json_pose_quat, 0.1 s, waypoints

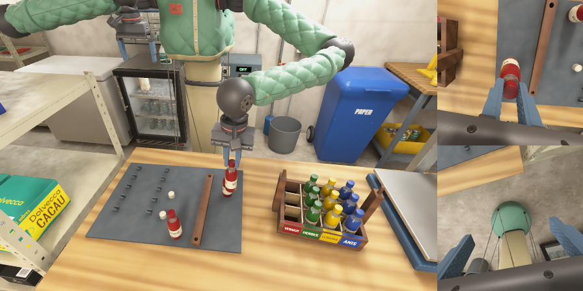R 488 -95 398, 0 0 -100, 0 -100 0, 110. L 822 315 215, 0 0 -100, -7 -100 0, 20. Base. Camera 1276 359 643, -77 -14 -62, -18 98 -1
{"right": {"position": [0.488, -0.095, 0.398], "rotation": [0.001, 1.000, 0.000, -0.001], "gripper": 0.110}, "left": {"position": [0.822, 0.315, 0.215], "rotation": [0.001, 0.999, -0.036, 0.001], "gripper": 0.020}, "base": [0.000, 0.000, 0.000]}

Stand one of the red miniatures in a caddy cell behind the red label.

{"right": {"position": [0.488, -0.096, 0.398], "rotation": [0.000, 1.000, 0.000, 0.000]}, "left": {"position": [0.776, 0.369, 0.261], "rotation": [0.000, 0.999, -0.038, 0.001], "gripper": 0.000}, "base": [0.000, -0.001, 0.000]}
